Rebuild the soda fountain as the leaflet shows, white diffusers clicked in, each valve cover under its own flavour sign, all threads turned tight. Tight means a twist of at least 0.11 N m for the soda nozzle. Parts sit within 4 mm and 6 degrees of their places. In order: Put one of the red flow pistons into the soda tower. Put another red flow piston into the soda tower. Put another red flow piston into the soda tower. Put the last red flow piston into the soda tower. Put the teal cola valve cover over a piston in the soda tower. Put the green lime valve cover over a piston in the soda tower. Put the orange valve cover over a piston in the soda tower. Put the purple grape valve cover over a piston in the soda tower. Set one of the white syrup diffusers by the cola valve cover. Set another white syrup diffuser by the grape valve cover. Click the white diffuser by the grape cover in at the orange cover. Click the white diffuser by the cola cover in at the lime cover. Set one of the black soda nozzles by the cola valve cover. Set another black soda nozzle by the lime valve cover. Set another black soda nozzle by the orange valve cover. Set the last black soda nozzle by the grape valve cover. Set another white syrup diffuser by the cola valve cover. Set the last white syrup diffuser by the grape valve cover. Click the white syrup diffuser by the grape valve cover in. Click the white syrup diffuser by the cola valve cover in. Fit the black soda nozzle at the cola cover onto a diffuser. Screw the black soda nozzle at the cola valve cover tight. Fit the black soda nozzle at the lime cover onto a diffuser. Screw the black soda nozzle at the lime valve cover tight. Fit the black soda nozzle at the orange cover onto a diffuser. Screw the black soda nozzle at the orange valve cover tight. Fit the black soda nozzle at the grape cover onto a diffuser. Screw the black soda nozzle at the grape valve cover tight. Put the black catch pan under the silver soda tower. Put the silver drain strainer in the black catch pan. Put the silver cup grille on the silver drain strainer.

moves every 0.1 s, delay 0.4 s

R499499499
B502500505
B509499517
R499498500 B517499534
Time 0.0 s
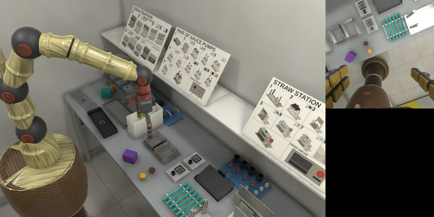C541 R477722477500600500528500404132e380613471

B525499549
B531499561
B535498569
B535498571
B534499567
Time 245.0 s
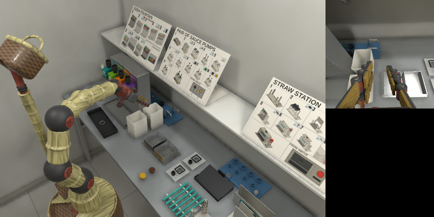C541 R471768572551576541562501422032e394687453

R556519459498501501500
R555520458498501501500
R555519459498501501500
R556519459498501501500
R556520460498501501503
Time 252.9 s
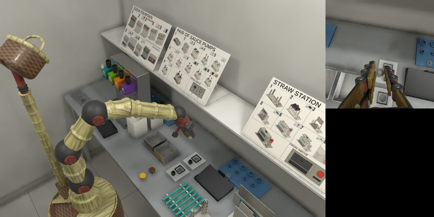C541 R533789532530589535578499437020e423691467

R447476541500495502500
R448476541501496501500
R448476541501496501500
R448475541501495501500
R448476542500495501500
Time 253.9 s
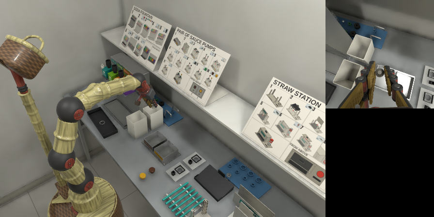C541 R479766574524589538586499449020e402685465

R463485531501497501500
R468487526501497500500
R473489522501497500500
R475491520
R477493519500498501500
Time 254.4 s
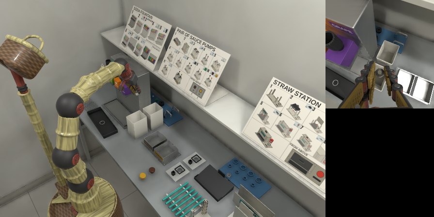C541 R454756595520589540589499455020e401684470

R478496520501497501500
R483503516
R488509509
R494508503500499500500
hold
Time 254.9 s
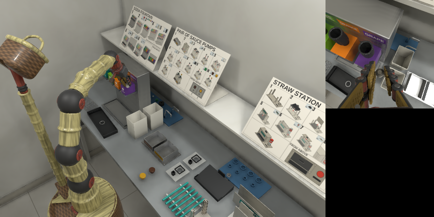C541 R440752607519589541591500459020e400685477

hold
hold
R500498498
hold
R501498498
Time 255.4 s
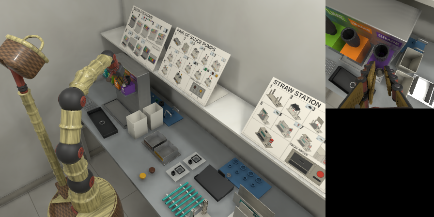C541 R434755612517589542592500462020e400686481

R502499497
hold
R500498497
hold
hold
R501502497501500500500
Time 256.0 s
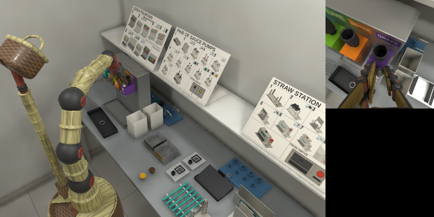C541 R435755612517589542592500462020e400686481

R502506497
R501507497
R500504498
hold
hold
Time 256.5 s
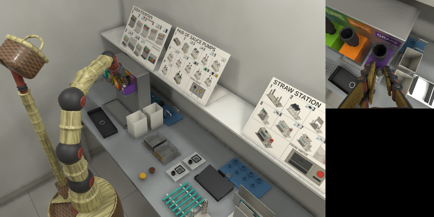C541 R435756611517589542592500462020e400686481

hold
hold
R500499498500500500512
hold
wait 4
R498491495
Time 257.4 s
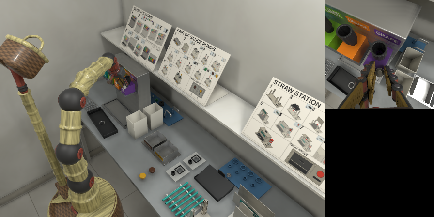C541 R435758611517589542592500462020e400686480

R496479490
R497472482
R502474476
R512484468
R524496461
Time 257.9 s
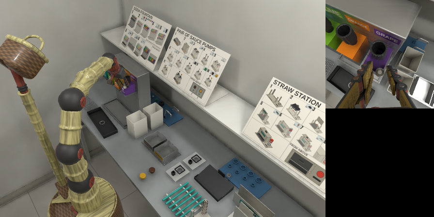C541 R435758611517589542592500462032e400686480

R533507454
R538511450
R538513449
R538513449
R537513451
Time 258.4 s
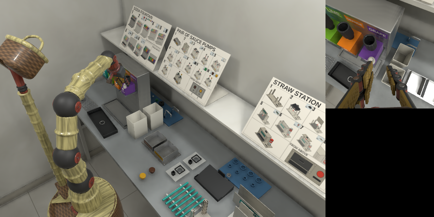C541 R439749598517589543592500462032e398683468

R536513453
R530511460
R522507470
R513503482
R506501491
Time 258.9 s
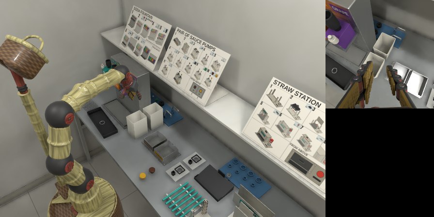C541 R458756573517589543592501462032e394683454

hold
hold
hold
B500501500
B499506500
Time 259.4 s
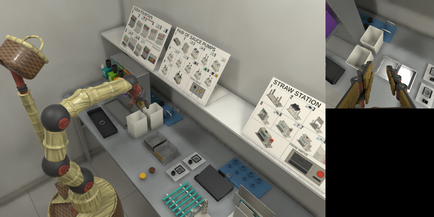C541 R469760560517589543592501462032e392683451

B498512500
B496519500
B495526500
B494532500
B494537501
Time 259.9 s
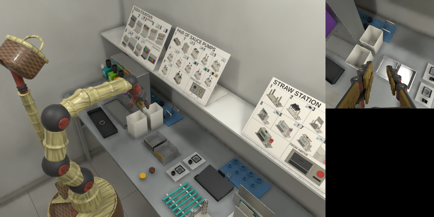C541 R468760560517589542592500462032e391683451

B493542501
B491548501
B490552500
B490555500
B490558500
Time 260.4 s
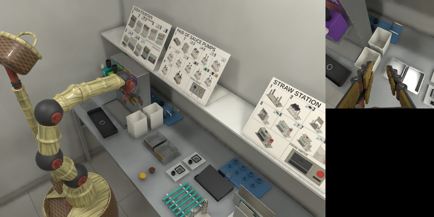C541 R458760570517589542592500462032e381683460

B489560501
B489561501
B489562501
B489562501
B489561501
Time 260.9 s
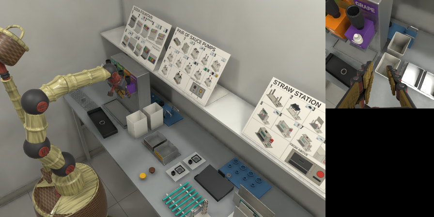C541 R437760588517589542592500462032e360683478

B489559500
R500498498 B490556500
B490553500
B491549501
B492545501
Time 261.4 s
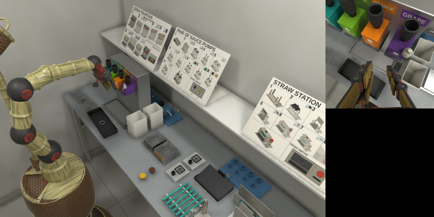C541 R413760610517589542593500462032e336683500

B493540501
B494535500
B495529500
B496522500
B497515500
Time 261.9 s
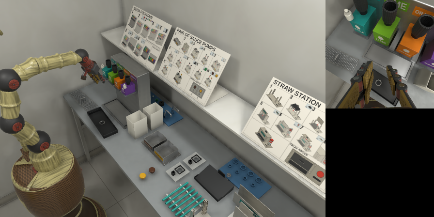C541 R392760628517589542593500462032e316683517

B498509500
hold
hold
hold
R510500490496514502500
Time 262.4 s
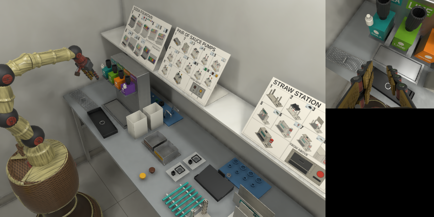C541 R382760637517589542593500462032e306683527

R520502481494526503500
R526502477502526498500
R527502476513518490500
R525500475519511484500
R524499476521508481500
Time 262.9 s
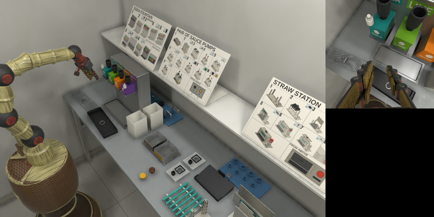C541 R382760636519590540590500457032e305683528

R525500479520507480500
R524502481519507481500
R519501484514506485500
R512499487509504489500
R509497490507503492500
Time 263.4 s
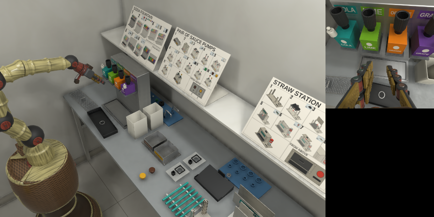C541 R396762625544576548573500432032e296686518

R508499491506502493500
R508498491506502493500
R509498490506502493500
R514500485510503489500
R522501480514502484500
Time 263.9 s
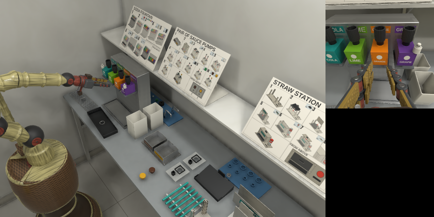C541 R404763619564551558567500426032e289691512

R524500478512499485500
R519499482508493491500
R515500485505490495500
R513503487504488497500
R515502485504486497500
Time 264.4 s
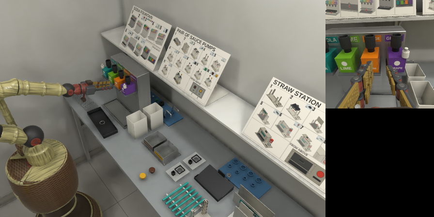C541 R410763613573529562565500424032e286699513

R520501481505482496500
R524502477506478496500
R526503476507475497500
R525503478507474497500
R522502485507475497500
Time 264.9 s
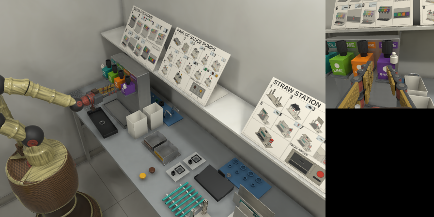C541 R419764606563515576577500437032e295694525

R517501494506478498500
R510500506504486499500
R504499513
R499497512
hold
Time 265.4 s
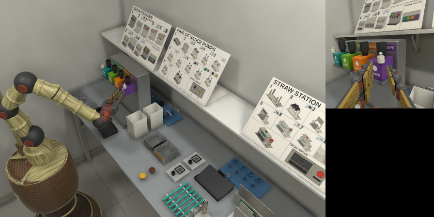C541 R431766596526504597597500474032e333697529

hold
R500499499e488523500
hold
hold
R499499509500499499500
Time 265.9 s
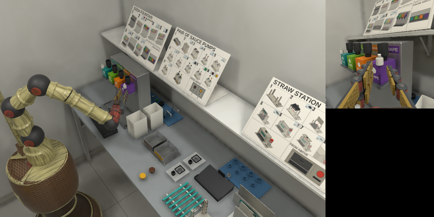C541 R434766600513500599599500487032e344700530

R500499518
R501500520
R500499515500500499479
R499498508
R499498504
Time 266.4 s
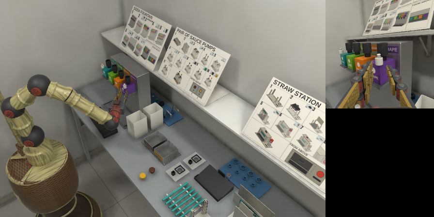C541 R434766600513500599599500487032e344700530

hold
R499498501
hold
R498498500
hold
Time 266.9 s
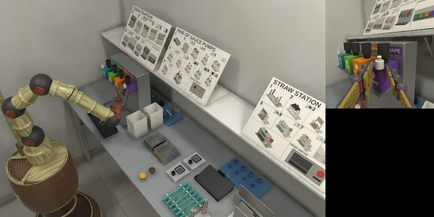C541 R435767607513500599599499487031e345701532

hold
hold
hold
hold
R497498501
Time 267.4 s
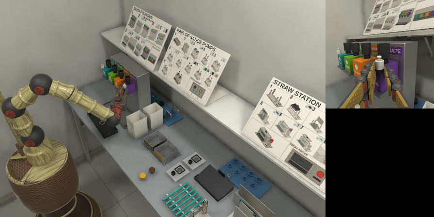C541 R435767608513500599599499487020e345701532

hold
hold
R499499500
R499499500
hold
R497497493
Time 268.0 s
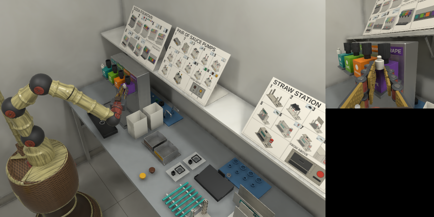C541 R435767608513500599599499487019e345701532

R496496484
R491505479500505500500
R485520480500510500500
R479539488501515500500
R477552497500519500500
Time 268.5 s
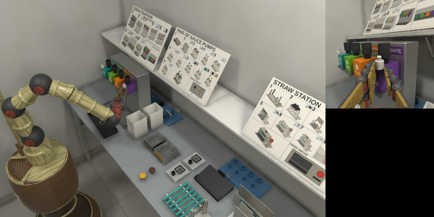C541 R434767607513500599599499487019e345701532

R483556508500520501500
R492551518499520501500
R506538529499519501500
R518524537499519501500
R522509534499514501500
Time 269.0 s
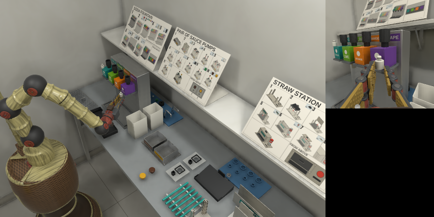C541 R427781600532499595595499468019e338702531

R519498525499509500500
R512493512
R505493504
hold
hold
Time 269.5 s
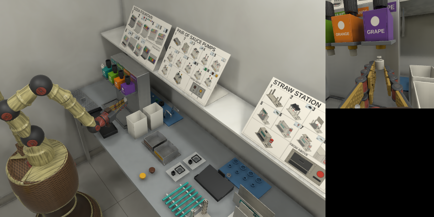C541 R431799614560500580580500440019e340708541

hold
R500498500
hold
R501498499
hold
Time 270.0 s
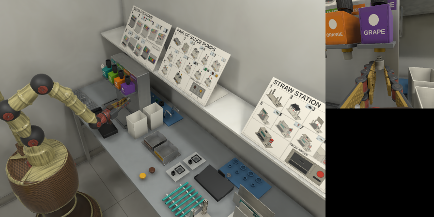C541 R434797617563500578578500437019e340708543

hold
hold
R500494499
R500491498
R500490498
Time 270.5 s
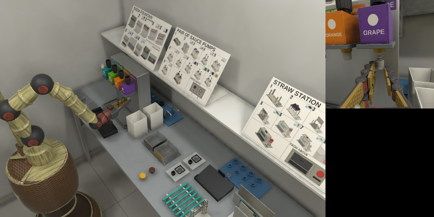C541 R435797618563500578578500437019e341708543

R499491498
R499491499
R499491499
R499489499
R500487499
R500485499500500499500
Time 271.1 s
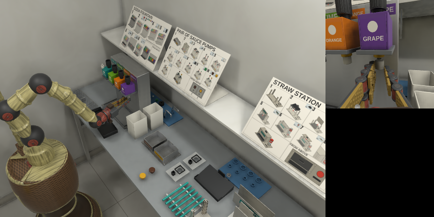C541 R435794617563500578578500437019e339707542

R500484499
R500484500
R500486499
R500492499
R500498499
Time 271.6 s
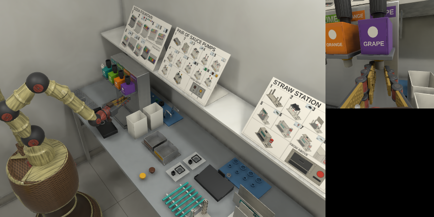C541 R435792617563503578578500437019e336704541

R500501499
R499502499
hold
R499502499
hold
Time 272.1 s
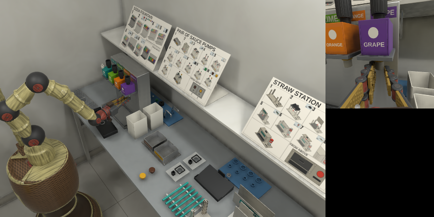C541 R435792617563503578578499437019e336704541

hold
hold
R499503499
R499504499
R498506498
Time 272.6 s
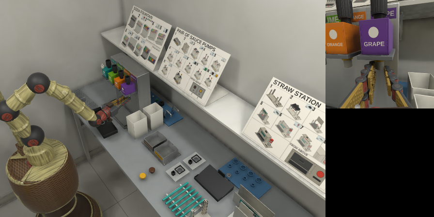C541 R435792617563500578578499437019e337706542

hold
hold
R498506498499500502513
hold
hold
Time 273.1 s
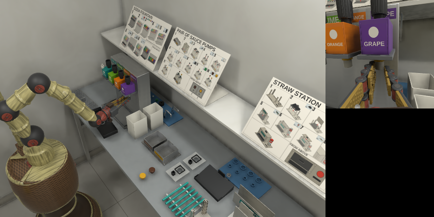C541 R435792617563499578578499437019e338706542

hold
hold
hold
R496498497
R486499490500502500500
R475499486500505500500
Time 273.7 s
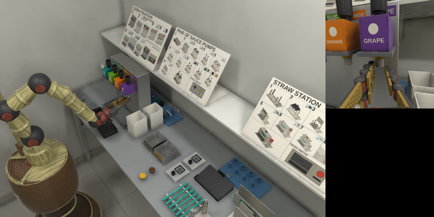C541 R435794617563500578578499437026e339707542

R464498495500509500500
R459497509500513500500
R458496519500515499500
R462492522500514499500
R466489524500514500500
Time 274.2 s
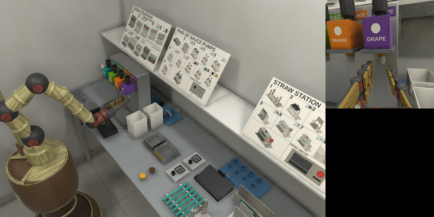C541 R430794614565501576576499435032e334705540

R468486525501514500500
R468484528501514500500
R468483530500514500500
R467479535500515500500
R464477541500518500500
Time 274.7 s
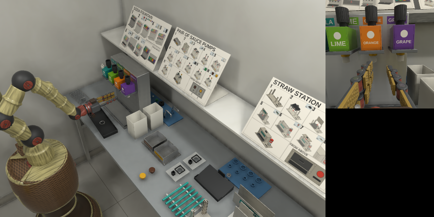C541 R410791623581500558558499419032e318702542

R461475547501520500500
R460475550501520500500
R463475550500520499500
R467475550500520499500
R474477546501520499500
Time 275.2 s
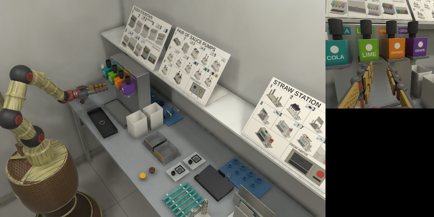C541 R393782641594500534534499406032e313700555

R485480539501518500500
R499486524500513500500
R512492508
R515496497
R509496495501499499500
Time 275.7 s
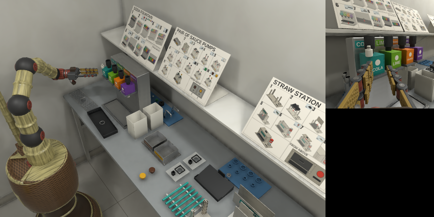C541 R375771667600500498498500400032e306708584

hold
hold
hold
hold
hold
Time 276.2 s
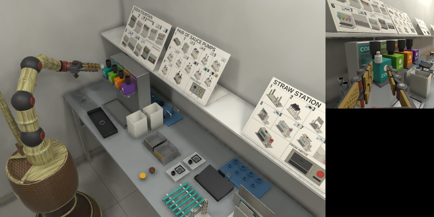C541 R377768673599500486486500401032e307712593

R501496497
R501495497
R501495498
hold
hold
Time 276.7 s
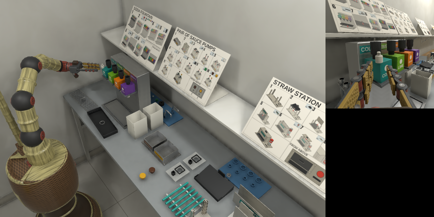C541 R377768674599500487487500401032e307712593

hold
R509498498501501500500
R517498497
R520498497
R515498496500500499479
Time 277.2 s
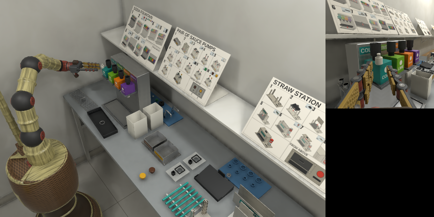C541 R378767674599500487487500401032e308712593

R508498497
R504499498
hold
R501498498
hold
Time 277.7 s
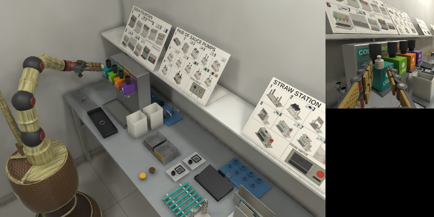C541 R385767673599500486486501401032e311712593

hold
hold
hold
hold
hold
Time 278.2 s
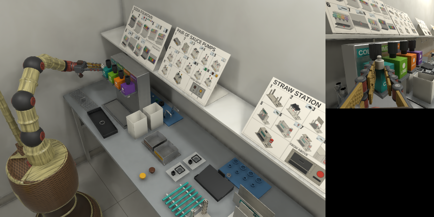C541 R386767673599499486486501401020e311712593

R499498499
hold
hold
hold
R490497499
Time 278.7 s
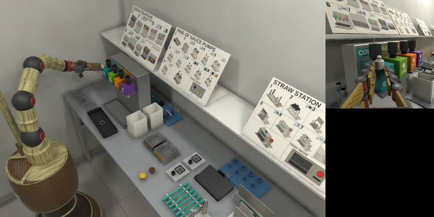C541 R386767673599499486486501401019e311712593

R481497499500499500500
R475509494500494500500
R478525487500489500500
R485543479500484500500
R494553477500482501500
R508555481500481501500
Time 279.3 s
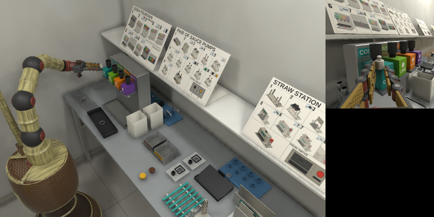C541 R382766674599499486486501401019e309712593

R520547490500482501500
R534534500499483501500
R542520508499484501500
R538506511500488501500
R527496510
